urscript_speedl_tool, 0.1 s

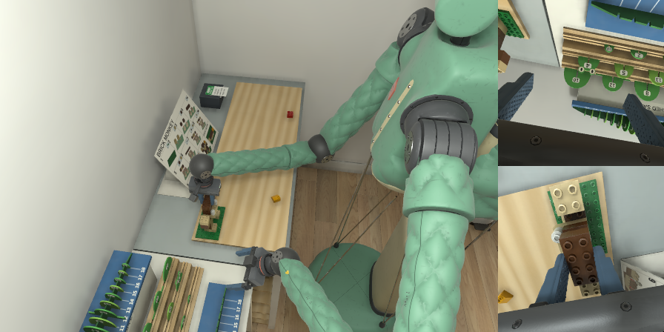R -171 1184 818, 0 100 0, -99 0 14, 31. L -55 1161 526, -74 64 18, -24 0 -97, 110. Base. Camera 2112, -1 77 64, 100 1 0

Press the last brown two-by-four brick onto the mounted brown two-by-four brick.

speedl(in_tool([0.004, 0.002, -0.002, 0.00, 0.00, 0.00]), a=5) # right
rq_move(254) # right
speedl(in_tool([0.000, 0.000, 0.000, 0.00, 0.00, 0.00]), a=5) # left
rq_move(0) # left
set_base([0.000, 0.000, 0.00])
